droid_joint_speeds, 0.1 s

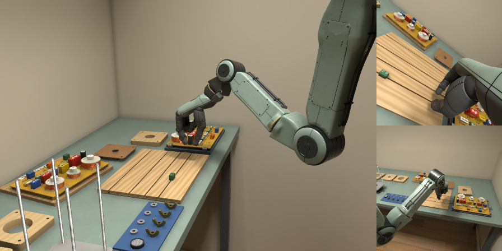R joints 27 1 119 17 -86 -26, 523 -140 88, 2 -1 -100, 100 4 1, 5, tips 19 39 149, 21 74 150, 8 52 89, -13 49 80. Torso joints 669. Camera 57 906 503, 39 -87 -30, -91 -41 -1

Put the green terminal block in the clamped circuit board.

[-0.63, -0.23, 0.25, -0.36, 0.12, 0.54, 0.96, 0.000, 0.000, 0.000, 0.000, 0.000, 0.000, 0.000, 0.000, 0.000, 0.000, 0.000, 0.000, 0.000]
